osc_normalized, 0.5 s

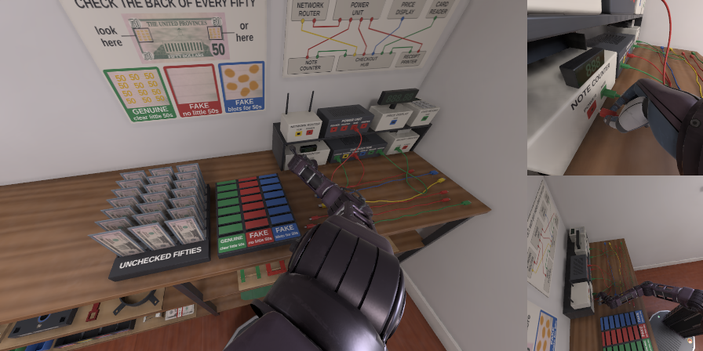R 331 -691 46, 45 -39 -80, -65 -76 0, 1, tips 14 29 104, 13 49 105, 6 37 53, -9 36 47, -18 35 43. Base. Head -52 45. Camera 100 -68 621, 44 -56 -71, -79 -61 0

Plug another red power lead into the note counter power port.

[0.044, -0.039, 0.000, 0.005, 0.009, 0.000, 1.00, 0.000, 0.000, 0.000, 0.000, 0.000, 0.000, 0.000, 0.000, 0.000, 0.000, 0.000, 0.000, 0.000, 0.000, 0.000, 0.000, 0.000, 0.000, 0.000, 0.000]
